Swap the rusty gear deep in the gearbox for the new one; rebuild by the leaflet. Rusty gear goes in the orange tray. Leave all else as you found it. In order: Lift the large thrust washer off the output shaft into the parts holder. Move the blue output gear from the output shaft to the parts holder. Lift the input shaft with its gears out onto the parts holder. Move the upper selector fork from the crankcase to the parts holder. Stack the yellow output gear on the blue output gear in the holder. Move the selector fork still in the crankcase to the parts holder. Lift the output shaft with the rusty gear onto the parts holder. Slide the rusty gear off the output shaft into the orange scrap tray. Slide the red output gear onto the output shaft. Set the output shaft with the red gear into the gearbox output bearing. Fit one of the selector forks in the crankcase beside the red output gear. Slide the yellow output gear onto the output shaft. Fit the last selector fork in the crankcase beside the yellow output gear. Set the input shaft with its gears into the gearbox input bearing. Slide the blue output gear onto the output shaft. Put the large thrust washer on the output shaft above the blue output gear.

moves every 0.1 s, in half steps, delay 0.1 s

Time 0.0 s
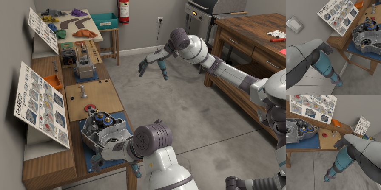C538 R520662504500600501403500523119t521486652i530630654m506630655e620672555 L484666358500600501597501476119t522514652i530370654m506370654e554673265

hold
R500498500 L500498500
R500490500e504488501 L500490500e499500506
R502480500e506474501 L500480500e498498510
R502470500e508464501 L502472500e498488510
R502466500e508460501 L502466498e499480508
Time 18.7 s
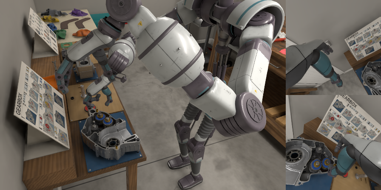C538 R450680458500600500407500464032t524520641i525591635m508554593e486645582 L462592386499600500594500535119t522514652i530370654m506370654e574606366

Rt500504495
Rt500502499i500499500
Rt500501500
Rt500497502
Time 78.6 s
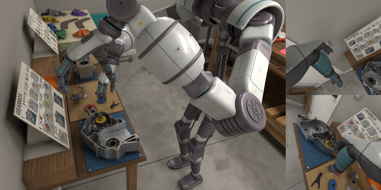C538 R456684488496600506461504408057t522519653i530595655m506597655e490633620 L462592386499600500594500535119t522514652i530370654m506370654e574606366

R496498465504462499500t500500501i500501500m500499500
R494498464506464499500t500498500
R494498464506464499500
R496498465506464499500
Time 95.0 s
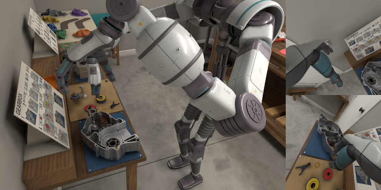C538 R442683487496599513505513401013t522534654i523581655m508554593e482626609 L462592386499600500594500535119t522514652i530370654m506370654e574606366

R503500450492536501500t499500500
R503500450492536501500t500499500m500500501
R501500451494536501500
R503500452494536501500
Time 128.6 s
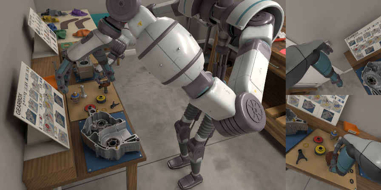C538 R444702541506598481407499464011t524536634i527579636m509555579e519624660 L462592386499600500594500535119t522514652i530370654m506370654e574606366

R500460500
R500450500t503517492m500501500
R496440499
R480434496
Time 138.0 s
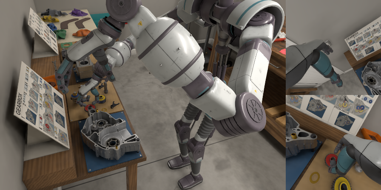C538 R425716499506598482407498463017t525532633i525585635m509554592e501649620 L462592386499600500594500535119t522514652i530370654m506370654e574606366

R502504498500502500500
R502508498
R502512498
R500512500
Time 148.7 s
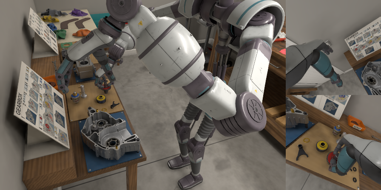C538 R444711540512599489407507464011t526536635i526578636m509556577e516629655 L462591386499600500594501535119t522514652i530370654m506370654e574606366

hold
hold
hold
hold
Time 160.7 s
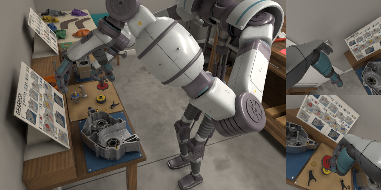C538 R445675507495600499407495464006t524537633i527571636m509556579e500637632 L462592386500600500594500535119t522514652i530370654m506370654e574606366

R508494388e465532392
R510498388e469530393
R508494388498500502500e473524391
R510496390e476518394
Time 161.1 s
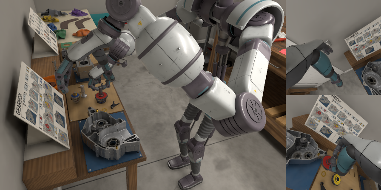C538 R447675480495600498407494464006t524537633i527571636m509556579e491645603 L462592386500600500594500535119t522514652i530370654m506370654e574606366

R510498400e483514403
R508506412e491512415
R505526436e500516441
R506542458e508518465
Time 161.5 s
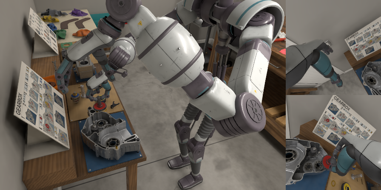C538 R448676462494600498407494464006t524537633i527571636m509556579e488647588 L462592386499600500594500535119t522514652i530370654m506370654e574606366

R503542482e510518488
R501530494e508514499
R500516502e505506505
hold
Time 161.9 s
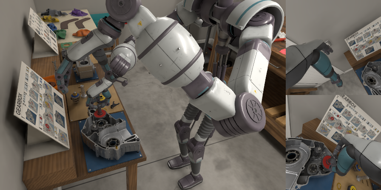C538 R448685458494600498407494464006t525537633i527571636m509556579e490651583 L462592386499600500594500535119t522514652i530370654m506370654e573606366

hold
hold
hold
hold
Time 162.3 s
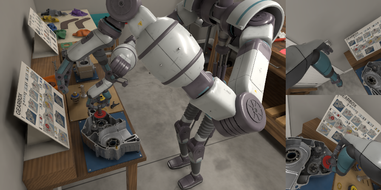C538 R448685458494600498407493464006t525537633i527571636m509556579e490651584 L462592386499600500594500535119t522514652i530370654m506370654e574606366

R500494502
R500494502
hold
hold
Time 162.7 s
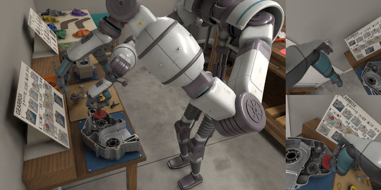C538 R448685459494600498407493464006t525537633i527571636m509556579e490651584 L462592386499600500594500535119t522514652i530370654m506370654e574606366

hold
R500508500
R498520500
R500530500
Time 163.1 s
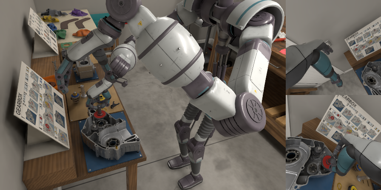C538 R448687459494600498407493464006t525537633i527571636m509556579e491652584 L462592386499600500594500535119t522514652i530370654m506370654e574606366

R500530500
R500530500t501510496i503487492
R500526502
R502514500
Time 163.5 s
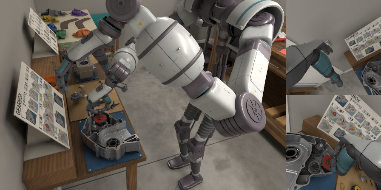C538 R448694459494600498407494464006t524537633i528570636m509556579e493654584 L462592386499600500594500535119t522514652i530370654m506370654e574606366

hold
R500496500
hold
hold
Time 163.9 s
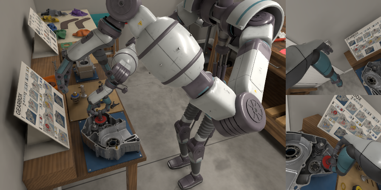C538 R448694459494600498407493464006t524537633i529570636m509556579e493655584 L462592386499600500594500535119t522514652i530370654m506370654e574606366

hold
R502498500502500502500
R502498500504500503500
hold
hold
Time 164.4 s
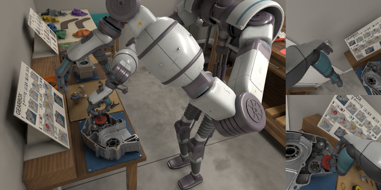C538 R448695459493600499407493464006t524537633i529570636m509556579e493655584 L462592386499600500594500535119t522514652i530370654m506370654e574606366

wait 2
R500498500
hold
R500502500
R500502500
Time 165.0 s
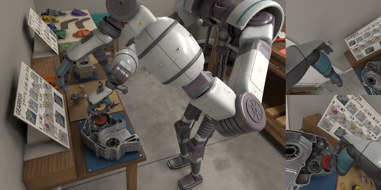C538 R448695459493600499407493464006t524537633i529570636m509556579e493655583 L462592386499600500594500535119t522514652i530370654m506370654e574606366

R502504500
R502504500
R502508502
R500512502e498498502
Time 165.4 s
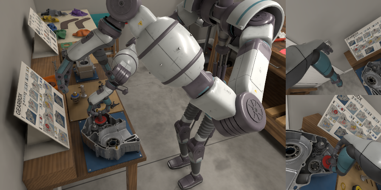C538 R448696459492600499407493464006t524537633i529570636m509556579e493655584 L462592386499600500594500535119t522514652i530370654m506370654e574606366

R500498500
hold
hold
hold
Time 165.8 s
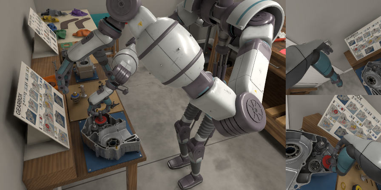C538 R448696459493600499407493464006t524537633i529570636m509556579e493655584 L462592386500600500594500535119t522514652i530370654m506370654e574606366

hold
hold
hold
hold
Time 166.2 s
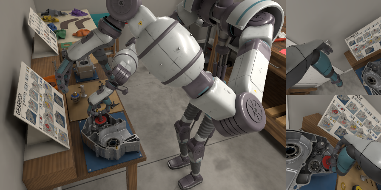C538 R448696459493600499407493464006t524537633i529570636m509556579e493655584 L462591386499600500594501535119t522514652i530370654m506370654e574606366

R500496500
R500492500
R500486500
hold
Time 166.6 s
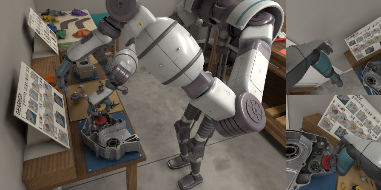C538 R448695459493600499407493464006t524537633i529570636m509556579e493654584 L462592386499600500594500535119t522514652i530370654m506370654e574606366

hold
L500502500
hold
hold
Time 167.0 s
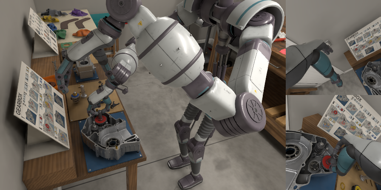C538 R448695459493600499407493464006t524537633i529570636m509556579e492654584 L462592386499600500594500535119t522514652i530370654m506370654e574606366

hold
R502496500502500500500
R502500500
R500502500t502510496
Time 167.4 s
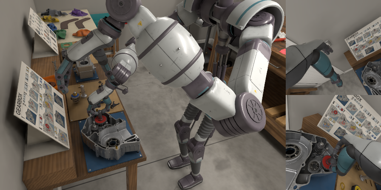C538 R448694459492600500407493464006t524537633i529570636m509556579e492654583 L462592386499600500594500535119t522514652i530370654m506370654e574606366

R500504500
R500502500
R502504500
R502506500
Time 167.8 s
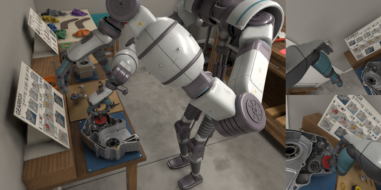C538 R448696459492600500407493464006t525537633i529570636m509556579e493655583 L462592386499600500594500535119t522514652i530370654m506370654e574606366

R500506500
R500504500
R500506500
R502506500
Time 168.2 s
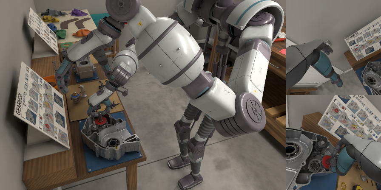C538 R448698459493600500407493464006t525537633i529570636m509556579e493655583 L462592386499600500594500535119t522514652i530370654m506370654e574606366

R502506500
R500506500
R500506500
hold
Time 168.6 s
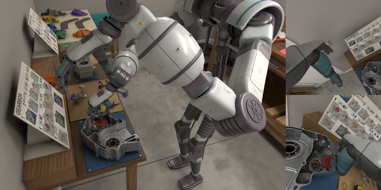C538 R448699459492600500407493463006t525537633i529570636m509556579e494656583 L462592386499600500594500535119t522514652i530370654m506370654e574606366

hold
R500504500
hold
hold
hold
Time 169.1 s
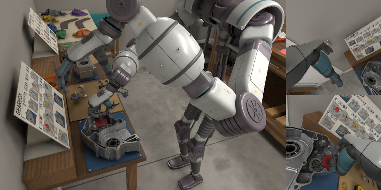C538 R448699459492600500407493464006t525537633i529570635m509556579e494656583 L462592386499600500594500535119t522514652i530370654m506370654e574606366

hold
hold
R500498500t503510496
hold
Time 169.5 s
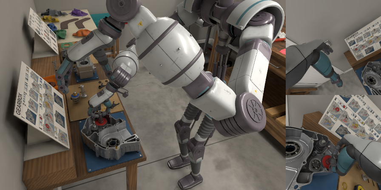C538 R448699459492600500407493464006t525537633i529570636m509556579e494656583 L462592386499600500594500535119t522514652i530370654m506370654e574606366

hold
hold
R500496500
hold
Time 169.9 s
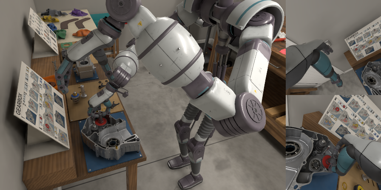C538 R448699459493600500407493464006t526537633i529570636m509556579e494656583 L462592386499600500594500535119t522514652i530370654m506370654e574606366

hold
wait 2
R502500500t500505498i500494496
Rt499500500i500499500
Rt500499500i500501500
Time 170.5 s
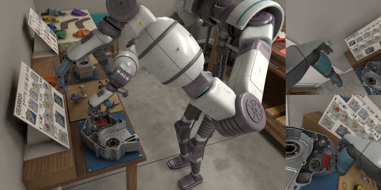C538 R448699459492600500407493464006t526537633i528570636m509556579e494656583 L462592386499600500594500535119t522514652i530370654m506370654e574606366

R500500500
Rt500499499i500500499
Rt500498500i500501500
Rt500495500i500505500m500500501
Rt500494500i499511499m500499506
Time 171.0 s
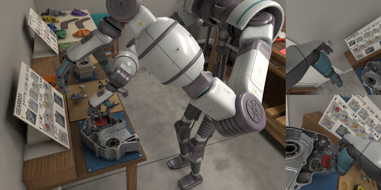C538 R448699459493600500407493464012t526533633i528574636m509556579e494656583 L462592386499600500594500535119t522514652i530370654m506370654e574606366

Rt499498500i498509499m500498509
Rt499502500i498504500m500498509
R500496500t499504500i499500500m500500507
R500488500t499503500m500501505
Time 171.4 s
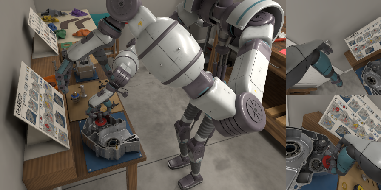C538 R448699459493600500407493464016t525531633i526582635m509554589e494656583 L462592386499600500594500535119t522514652i530370654m506370654e574606366

R498474500t500503500
R498456500t500502500
R500452500
R500460500
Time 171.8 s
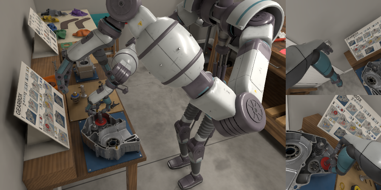C538 R448692459492600500407493463013t525534633i526582635m509555593e493655583 L462592386499600500594500535119t522514652i530370654m506370654e574606366

R500476500
R500488500
hold
hold
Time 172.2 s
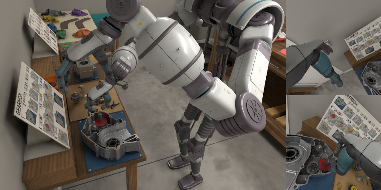C538 R448688459492600500407493464013t525535633i526582635m509555593e491653583 L462592386499600500594500535119t522514652i530370654m506370654e574606366

hold
hold
hold
R500502498
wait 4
Rt500497505i498505507
Rt500484516i496519517
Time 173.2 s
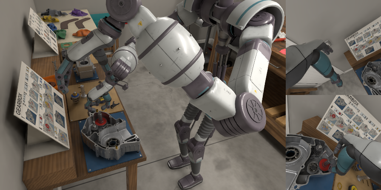C538 R448688459493600500407493464013t525535633i526582635m509555593e491653582 L462592386499600500594500535119t522514652i530370654m506370654e574606366

Rt499467519i496536517
Rt499462512i498535509
Rt499470503i500525500
Rt498485499
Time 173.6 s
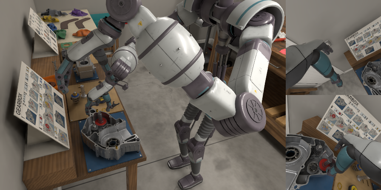C538 R448688459493600500407493464064t524502654i521619655m509555593e491653582 L462592386499600500594500535119t522514652i530370654m506370654e574606366

Rt498494498
hold
hold
hold
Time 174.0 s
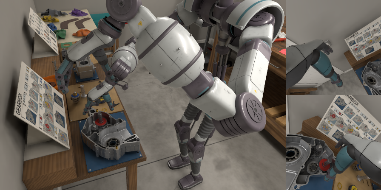C538 R448688459493600500407493464084t522487652i522630653m509555593e491653582 L462592386499600500594500535119t522514652i530370654m506370654e574606366

hold
R499488508t500508502i500492502e492490509
R496478522t500511502i500488502
R489482551500496500500t500513501i500487501
R483498580498494498500t500512500i500489500
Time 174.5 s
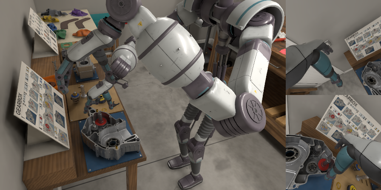C538 R448685461492600500407493463071t522495653i522619655m509555593e490651587 L462592386499600500594500535119t522514652i530370654m506370654e574606366

R480506602498494498500t499510500i499490500e513482606
R478508610498494498500t499510500i499490500e516474613
R480506610498492498500t500510500i500490500e520470613
R482510609499492496500t500510500i500490500e525470610
